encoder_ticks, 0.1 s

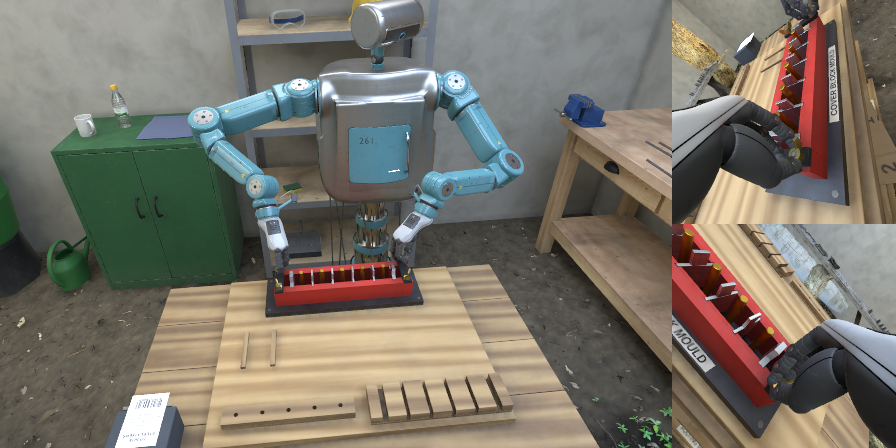R joints 73 74 -95 116 43 -43 51, 446 -323 957, 0 -1 -100, 98 21 0, 2, tips 12 36 123, 22 44 121, 5 63 126. L joints 52 27 -64 103 47 -64 11, 452 20 957, 1 0 -100, -58 81 0, 1, tips 17 -36 123, 27 -60 125, 5 -45 121. Torso joints 395. Base. Camera 1385 -223 1716, -83 5 -56, 8 100 -3
2879,2893,967,3373,2542,1564,2623,2,12,36,123,22,44,121,5,63,126,2640,2350,1316,3221,2588,1316,2172,1,17,-36,123,27,-60,125,5,-45,121,395,0,0,2048

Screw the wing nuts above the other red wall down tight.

2858,2873,990,3390,2469,1482,2771,0,21,68,108,20,38,118,5,47,119,2668,2350,1305,3175,2705,1344,2013,0,18,-66,109,19,-36,114,5,-44,120,395,0,0,2048
